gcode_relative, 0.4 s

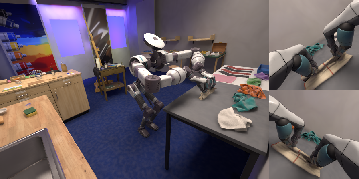R 702 77 872, 28 14 -95, 95 13 30, 0, tips 21 49 154, 30 61 154, 6 60 155. L 707 198 865, 28 -14 -95, -94 15 -30, 0, tips 20 -50 154, 31 -61 155, 6 -63 155. Base. Camera 1107 -1068 1407, -72 57 -41, 65 76 -8

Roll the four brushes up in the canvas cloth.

T1 G91 G1 X-13.7 Y0.6 Z-8.1 A0.2 B-2.0 C0.0 S0.0
T2 G91 G1 X-12.6 Y-1.0 Z-7.4 A0.3 B-2.6 C0.0 S0.0
